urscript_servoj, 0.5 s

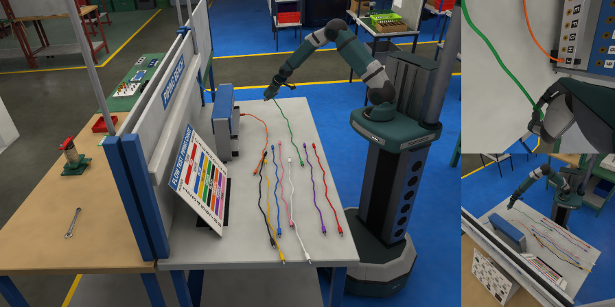R joints 65 39 98 6 -81, 298 -591 111, -37 -62 -69, 91 -10 -40, 3, tips 18 34 106, 18 58 108, 7 45 62. Torso joints 680. Base. Camera 1118 1064 964, -25 -79 -55, -93 36 -9
servoj([1.1401, 0.6779, 1.7138, 0.0968, -1.4053])
rq_move(248)
set_thumb([0.018, 0.034, 0.106])
set_index([0.018, 0.058, 0.108])
set_middle([0.007, 0.045, 0.062])
set_torso([0.680])
set_base([0.000, 0.000, 0.0000])

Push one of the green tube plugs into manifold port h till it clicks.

servoj([1.0295, 0.6749, 1.7060, 0.1909, -1.6542])
rq_move(255)
set_thumb([0.018, 0.041, 0.102])
set_index([0.020, 0.049, 0.102])
set_base([0.000, 0.000, 0.0005])
